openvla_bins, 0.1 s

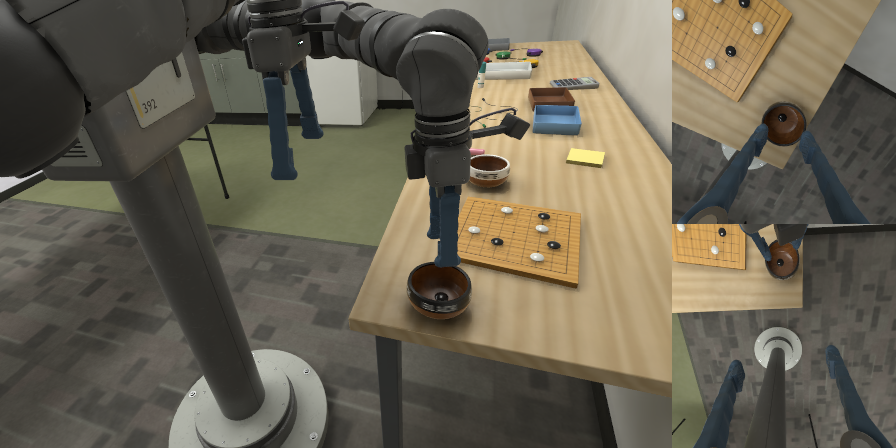R -53 -107 552, 10 82 56, -22 56 -80, 124. L 155 26 556, 16 82 55, -4 56 -83, 50. Camera 471, -10 -83 -55

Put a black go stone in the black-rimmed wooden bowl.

128 128 128 128 128 128 255 128 124 126 128 128 128 103
